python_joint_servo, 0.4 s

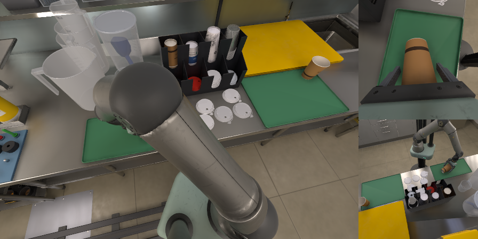R joints -77 39 -2 103 -27 54 138, 245 434 39, 33 -31 -89, -69 -73 0, 96. Torso joints 498. Base. Head 20 60. Camera -5 173 672, 47 17 -87, 35 -94 0
arm.servo_j([-1.340, 0.682, -0.037, 1.799, -0.476, 0.948, 2.402])
arm.gripper.move(0.096)
torso.move(0.498)
base.move(0.000, 0.000, 0.000)
head.move(0.355, 1.052)

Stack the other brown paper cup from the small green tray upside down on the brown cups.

arm.servo_j([-1.081, 0.586, 0.106, 1.917, -0.287, 0.711, 2.151])
